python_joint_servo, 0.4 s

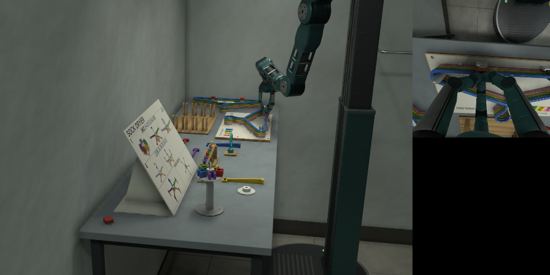R joints 61 14 94 -32 -85 -125, 237 -391 913, 2 0 -100, 48 88 1, 0, tips 0 -7 153, 7 4 152, -6 3 153. Torso joints 784. Base. Camera 278 2037 1528, 10 -95 -30, -99 -11 1
arm.servo_j([1.058, 0.252, 1.637, -0.560, -1.480, -2.190])
arm.gripper.move(0.000)
arm.move_thumb(0.000, -0.007, 0.153)
arm.move_index(0.007, 0.004, 0.152)
arm.move_middle(-0.006, 0.003, 0.153)
torso.move(0.784)
base.move(0.000, 0.000, 0.000)

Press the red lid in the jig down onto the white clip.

arm.servo_j([1.057, 0.250, 1.613, -0.560, -1.462, -2.178])
arm.move_thumb(0.000, 0.004, 0.147)
arm.move_index(-0.005, -0.003, 0.145)
arm.move_middle(0.008, -0.004, 0.144)
